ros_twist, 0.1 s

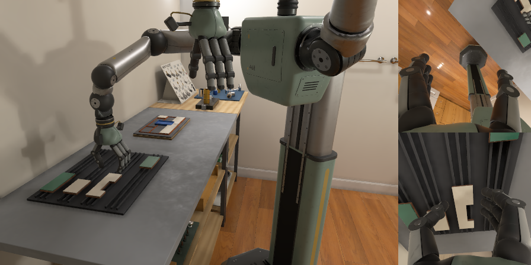R 635 -154 71, -3 1 -100, -78 62 3, 63, tips 0 -41 145, 23 40 147, 0 40 147, -23 40 147. L 443 202 422, 0 0 -100, 0 -100 0, 126, tips 0 76 145, 23 -74 147, 0 -74 147, -23 -74 147. Base. Camera 742 821 537, -39 -85 -35, -91 41 0

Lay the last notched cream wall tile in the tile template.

right_twist: {linear: {x: 0.004, y: -0.001, z: -0.001}, angular: {x: 0.00, y: 0.00, z: 0.00}}
right_gripper: {position: 0.064}
right_thumb: {thumb_x: 0.000, thumb_y: 0.000, thumb_z: 0.000}
right_index: {index_x: 0.000, index_y: 0.000, index_z: 0.000}
right_middle: {middle_x: 0.000, middle_y: 0.000, middle_z: 0.000}
right_ring: {ring_x: 0.000, ring_y: 0.000, ring_z: 0.000}
left_twist: {linear: {x: -0.001, y: -0.003, z: 0.001}, angular: {x: 0.00, y: 0.00, z: 0.00}}
left_gripper: {position: 0.126}
left_thumb: {thumb_x: 0.000, thumb_y: 0.000, thumb_z: 0.000}
left_index: {index_x: 0.000, index_y: 0.000, index_z: 0.000}
left_middle: {middle_x: 0.000, middle_y: 0.000, middle_z: 0.000}
left_ring: {ring_x: 0.000, ring_y: 0.000, ring_z: 0.000}
cmd_vel: {linear: {x: 0.000, y: 0.000}, angular: {z: 0.00}}
